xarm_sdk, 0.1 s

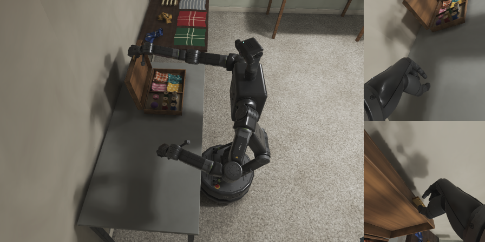R 773 -372 1174, 21 -55 -81, 97 0 25, 12, tips 15 27 124, 15 66 125, 6 43 74, -10 40 66, -21 40 59. L 448 369 1028, 0 0 -100, -67 74 0, 5, tips 15 -32 124, 16 -61 125, 7 -44 74, -9 -41 66, -21 -39 60. Base. Camera 281 1130 2336, 6 -62 -78, -100 -8 -2
right.set_servo_cartesian([773.2, -371.7, 1174.5, 163.1, 32.2, 80.9])
right.set_gripper_position(108)
right.move_thumb(15.2, 27.4, 124.2)
right.move_index(14.8, 66.1, 125.3)
right.move_middle(6.5, 43.3, 74.3)
right.move_ring(-9.8, 40.5, 66.1)
right.move_little(-21.2, 39.5, 59.0)
left.set_servo_cartesian([448.4, 368.9, 1028.1, 179.9, -0.2, -137.6])
left.set_gripper_position(48)
left.move_thumb(14.9, -32.1, 123.9)
left.move_index(15.8, -61.4, 125.2)
left.move_middle(6.6, -43.8, 74.1)
left.move_ring(-9.4, -40.5, 66.4)
left.move_little(-20.9, -38.8, 59.9)
base.move(0.0, 0.0, 0.0)

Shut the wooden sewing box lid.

right.set_servo_cartesian([773.0, -371.4, 1174.5, 163.1, 32.2, 81.0])
right.set_gripper_position(106)
right.move_thumb(15.2, 27.6, 124.2)
right.move_index(15.3, 66.4, 125.2)
right.move_middle(6.4, 43.4, 74.6)
right.move_ring(-9.9, 40.5, 65.8)
right.move_little(-20.9, 39.5, 59.1)
left.set_servo_cartesian([448.6, 368.9, 1028.0, 179.9, -0.2, -137.6])
left.set_gripper_position(51)
left.move_thumb(15.0, -31.9, 123.9)
left.move_index(15.7, -61.7, 125.2)
left.move_middle(6.5, -43.7, 74.2)
left.move_ring(-9.5, -40.6, 66.4)
left.move_little(-20.7, -38.8, 59.9)
